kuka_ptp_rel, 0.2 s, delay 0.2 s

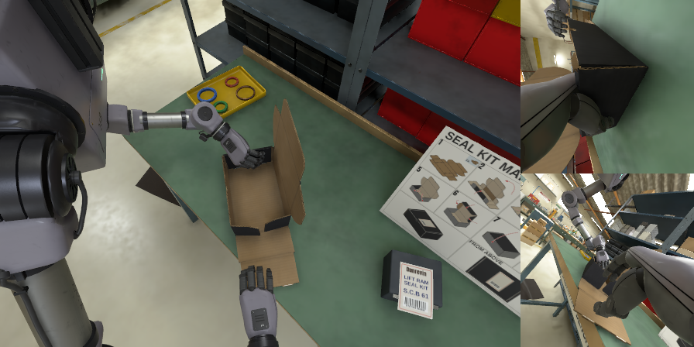R joints -19 34 66 -62 91 47, 245 -290 69, 12 67 -73, 4 74 68, 50, tips 15 14 124, 23 79 125, 5 79 126, -14 79 121, -35 80 110. L joints -24 2 97 -122 45 39, 356 100 30, 72 2 -69, 3 100 6, 4, tips 12 -37 123, 21 -55 124, 5 -56 124, -12 -56 122, -30 -54 109. Torso joints 617. Base. Camera 275 -452 841, 8 52 -85, 96 -26 -6

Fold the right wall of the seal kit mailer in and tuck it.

R: GRIP(50.3)
L: GRIP(0.0)
